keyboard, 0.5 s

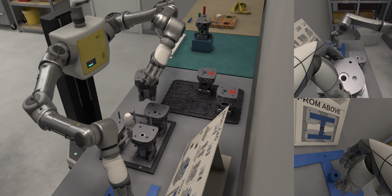R -131 817 559, 0 100 0, 35 0 -94, 39, tips 14 25 134, 25 83 135, 7 79 135, -11 81 131. L -43 605 986, -55 83 6, 9 -1 100, 91, tips 10 4 134, 25 -103 136, 7 -104 136, -11 -104 132. Base. Camera 885, -4 59 80, 100 6 0

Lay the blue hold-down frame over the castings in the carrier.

R> f1 z4 thumb -1 -15 3 index 0 0 1 middle 0 5 1 L> a90 f44 s14 e15 x15
